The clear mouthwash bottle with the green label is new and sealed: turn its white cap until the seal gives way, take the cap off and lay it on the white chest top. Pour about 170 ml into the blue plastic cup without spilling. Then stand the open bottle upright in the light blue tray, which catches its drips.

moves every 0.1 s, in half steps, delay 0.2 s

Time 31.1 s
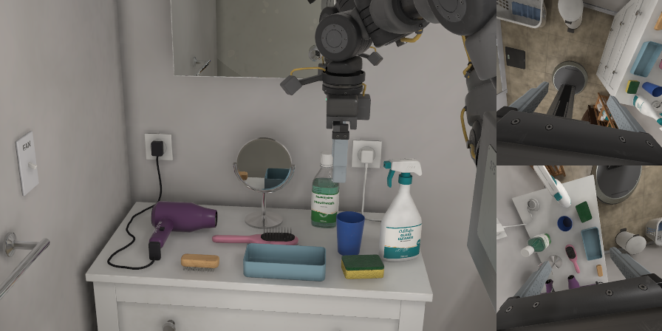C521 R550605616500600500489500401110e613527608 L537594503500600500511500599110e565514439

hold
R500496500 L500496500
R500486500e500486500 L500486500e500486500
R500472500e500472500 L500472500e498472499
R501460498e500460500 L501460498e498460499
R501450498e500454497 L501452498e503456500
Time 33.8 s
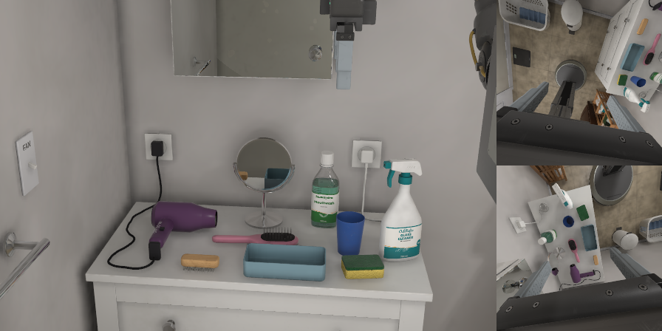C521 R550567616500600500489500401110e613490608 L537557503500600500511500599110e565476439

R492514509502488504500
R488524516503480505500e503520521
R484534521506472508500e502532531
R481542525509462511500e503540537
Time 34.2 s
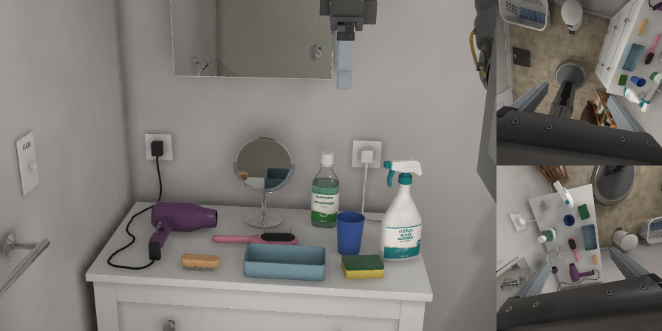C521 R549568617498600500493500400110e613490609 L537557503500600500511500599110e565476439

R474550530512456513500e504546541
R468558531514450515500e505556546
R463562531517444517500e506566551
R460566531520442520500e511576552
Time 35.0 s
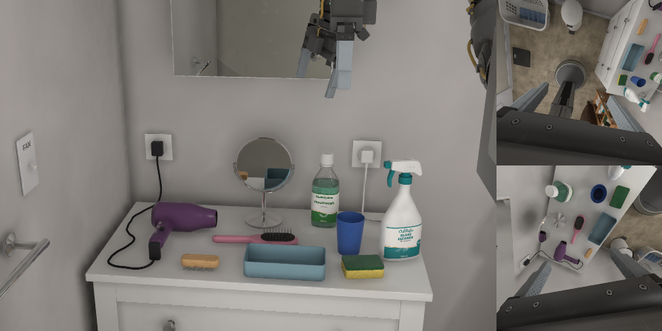C521 R536591629474596512554525419110e615514627 L537557503500600500511500599110e565476439

R460558521545446521500e521618537
R466552521550452519500e523620528
R473546522554458517500e524626521
R483540520556466514500
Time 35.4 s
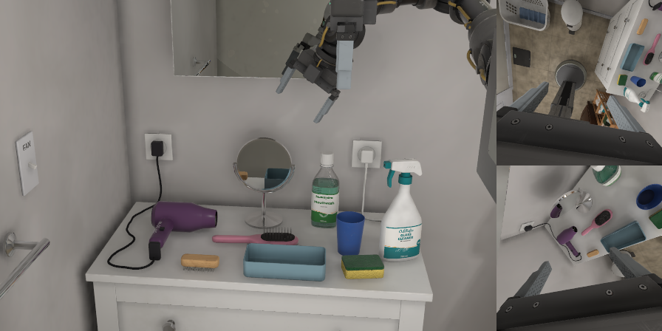C521 R527604634452585522575552459110e618536636 L537557503500600500511500599110e565476439

R497534521559474509500
R506530521558482503500
R519526521555488497500
R529524522555494492500e532614478
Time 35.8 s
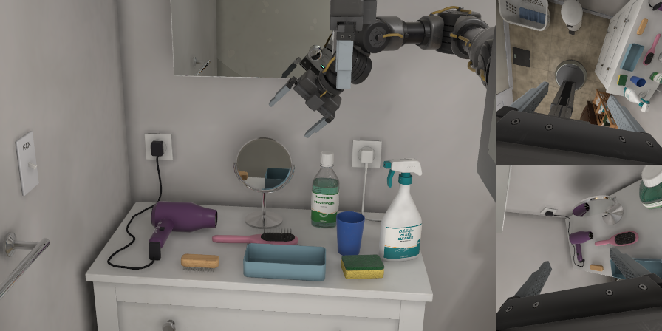C521 R524612638438570536575566498110e624562638 L537557503500600500511500599110e565476439

R538524520550500488500e531606471
R545522518546506484500e526594470
R552520516541510480500e526584467
R553516512535510478500e522576466
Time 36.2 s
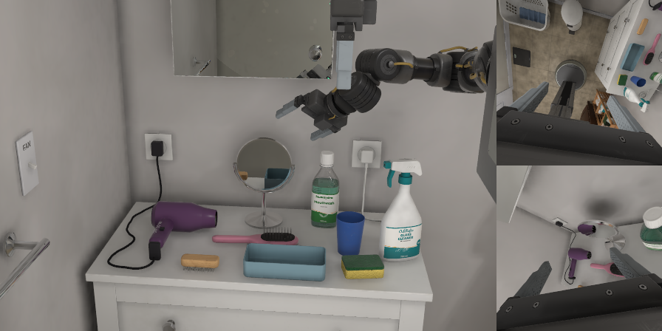C521 R529619643438552558577556532110e630585634 L537557503500600500511500599110e565476439

R552516508530510478500e520564465
R549514505524512478500e519556469
R544512504520512480500e516546472
R537510503514510483500e511534478
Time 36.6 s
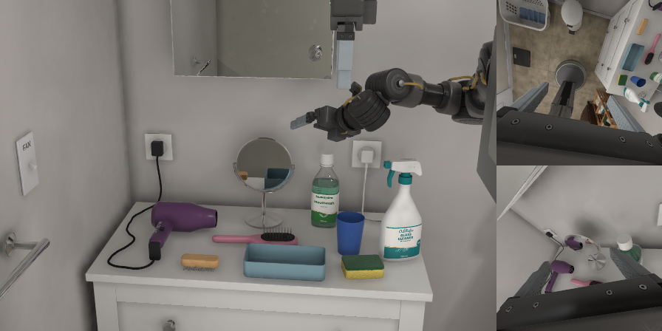C521 R540623646450544574586534538110e635600627 L537557503500600500511500599110e565476439

R526508501509506487500e506524484
R517504499505504491500e505514491
Re501506496
hold
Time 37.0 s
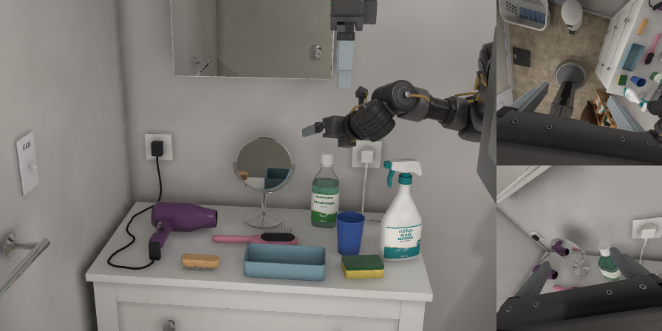C521 R547625647460541582591520535110e638608622 L537557503500600500511500599110e565476439

hold
hold
R498520509501502498500
R496540517505506497500
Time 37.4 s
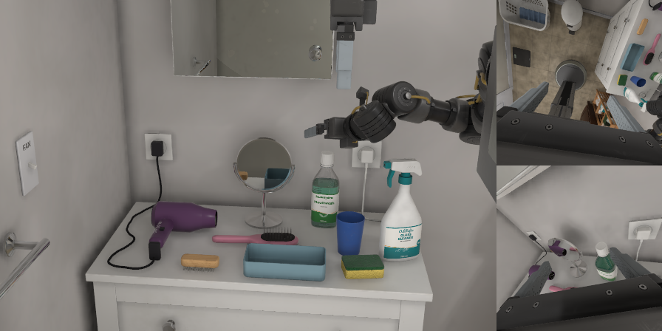C521 R549625647462541583592516535110e638609622 L537557503500600500511500599110e565476439

R494560529509512492500
R494576534511514491500
R496586539509516489500
R497586537509516489500
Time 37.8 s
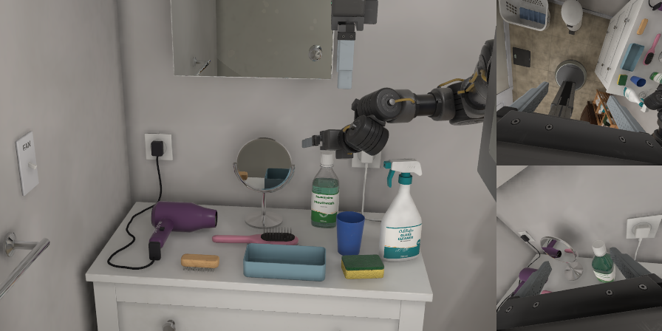C521 R548635651468538587595512530110e631599628 L537556503500600500511500599110e565476439

R497580531509514489500
R498566527509510492500
R497552521505508494500
R497540516504506495500
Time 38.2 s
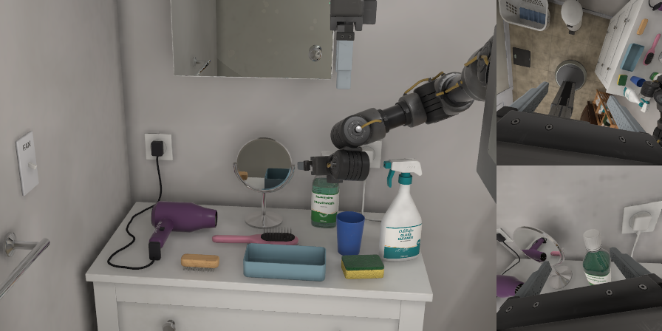C521 R547650658479533592598504521110e614598630 L537557503500600500511500599110e565476439

R499524507503504497500
hold
R503502500
hold
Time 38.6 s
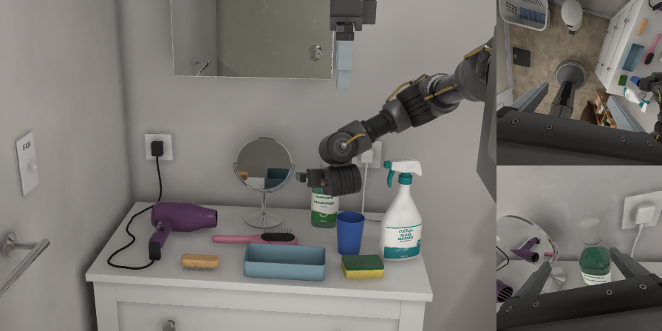C521 R546658661484530594599500516110e604598628 L536557503500600500511500599110e565476439

hold
R505506507497506500497
R511514515496514499500
R519526524491522498500
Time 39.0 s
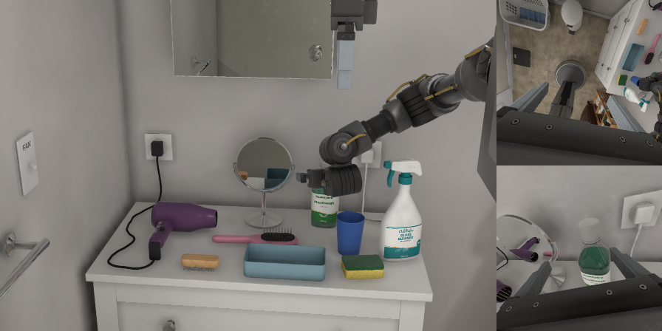C521 R547659662485530594599500516110e603598628 L537556503500600500511500599110e565476439

R523534531490526499500e505522491
R524540539489524501500e494506495
R520542541492520501497
R514540539494512500500
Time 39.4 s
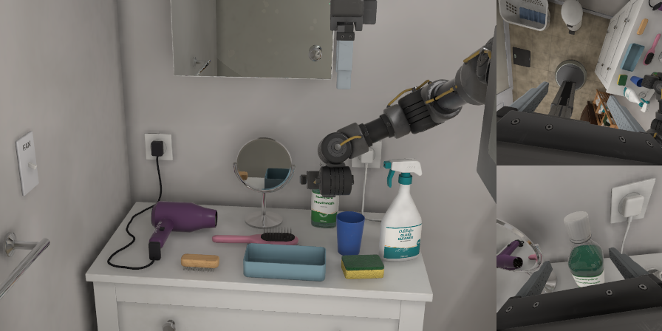C521 R551665667500536593600500500107e604602626 L537557503500600500511500599110e565476439

R508536533497506500497
R503526527
R501516520500500500497
R502508510
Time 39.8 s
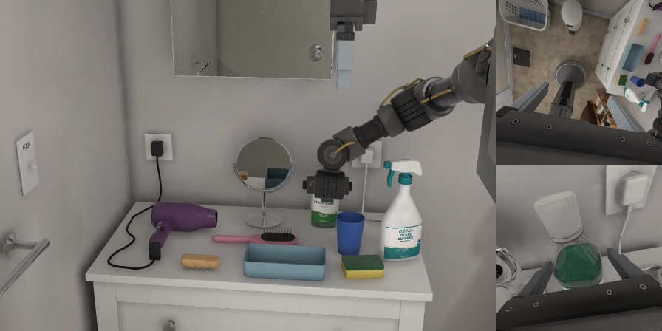C521 R553673675508539592600500492101e600600627 L537557503500600500511500599110e565476439

hold
hold
R500498500500500500497
hold
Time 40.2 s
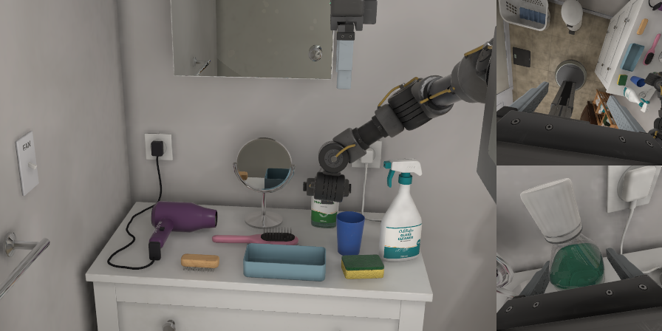C521 R553675677507539592600500492098e598599627 L537557503500600500511500599110e565476439

R500498500500500500497
hold
R500500500500500500497
hold
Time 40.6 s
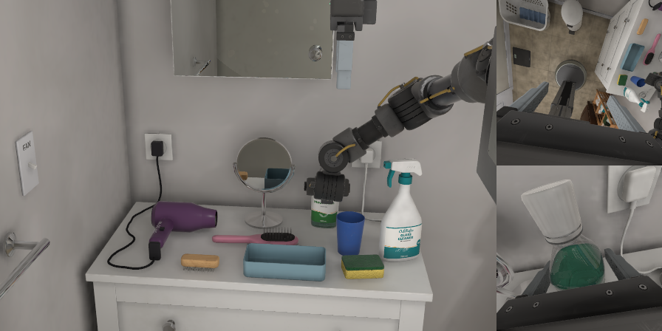C521 R553674677507539592600500492092e599599627 L537557503500600500511500599110e565476439

R498500499500500500497
hold
R501498498500500500497
hold
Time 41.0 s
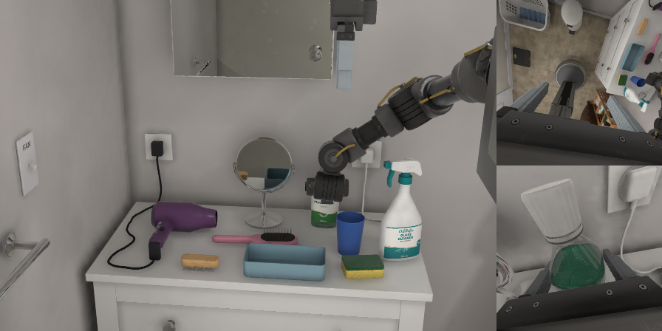C521 R553675677507539592600500492086e598599627 L537557503500600500511500599110e565476439

R500500500500500500497
R500500500
R500500500500500500497
hold
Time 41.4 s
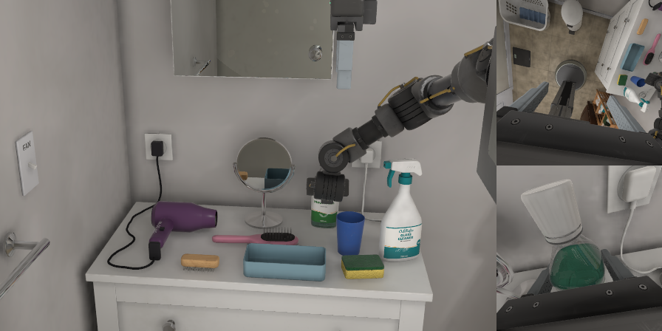C521 R553674677507539592600500492080e599599627 L537557503500600500511500599110e565476439

R501500498500500500497
hold
R500500500500500500497
hold
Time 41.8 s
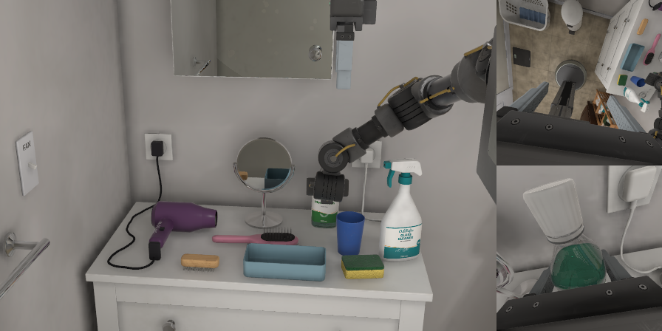C521 R553674677507539592600500492075e598599627 L537557503500600500511500599110e565476439

R500498500500500500497
hold
R500500500500500500497
hold
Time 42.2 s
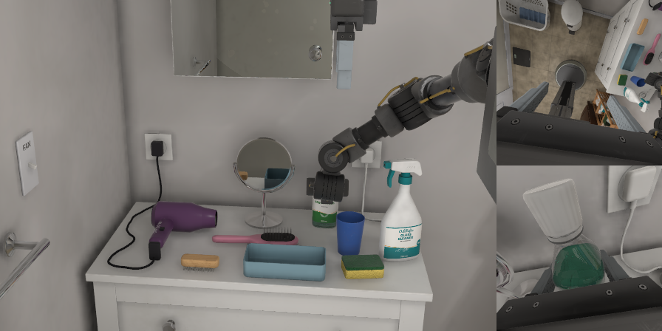C521 R553674677508539592600500492071e598599627 L537557503500600500511500599110e565476439

R501498498500500500497
R500496500
R500490500500500500497
R500484500
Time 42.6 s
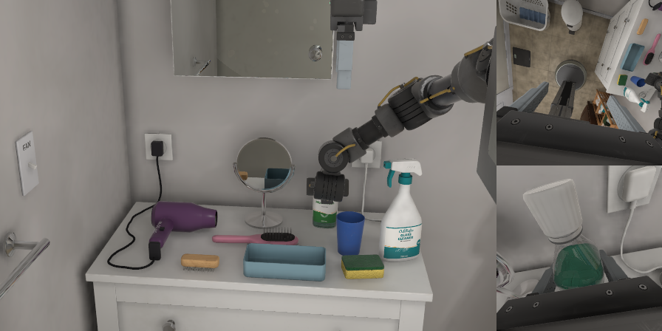C521 R553674677507539592600500492069e599599627 L537557503500600500511500599110e565476439

R500478500500500500497
R501478498
R501478496
R501484496
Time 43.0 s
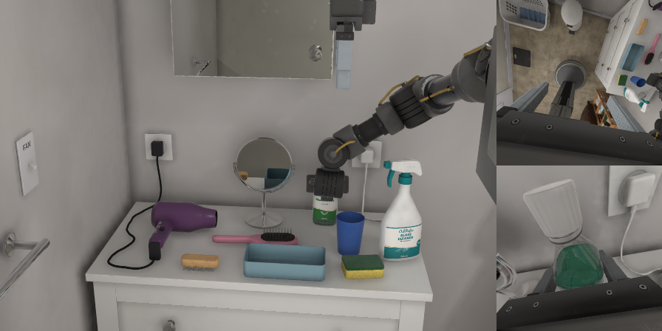C521 R553672678507540592600500492068e599599627 L537557503500600500511500599110e565476439

hold
R500496500
hold
R500494497 L500502497502498501500
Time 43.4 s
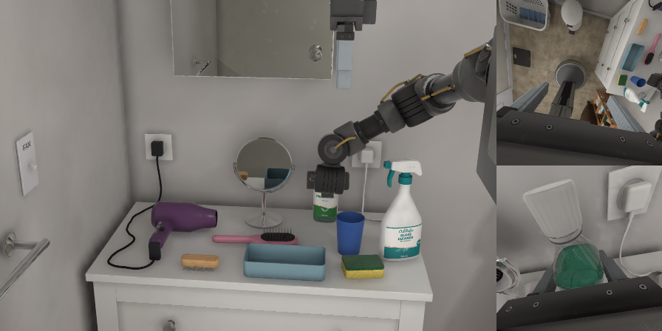C521 R553670677507540592600500492068e601598628 L537557503500600500511500599110e565476439

R499484489502498501500 L498518499507486504500
R499470483502494501500 L496538499515470505500
R494448482501488498500 L492554501520454504500
R491428486501482498500 L489560504524442505500
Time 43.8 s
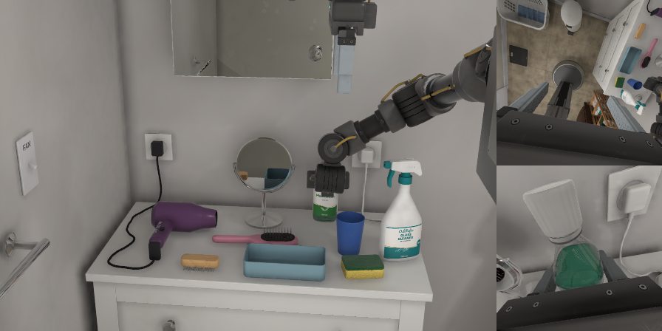C521 R553669677507539592600500492068e601598628 L536558504499600502507498600110e564477438

R486408488502476501500 L489568506529434504500
R488398487502470501500 L491570508533430502500
R484396481500466500500 L491574508535428499500
R483406474501466498500 L489574506538430496500e443542483
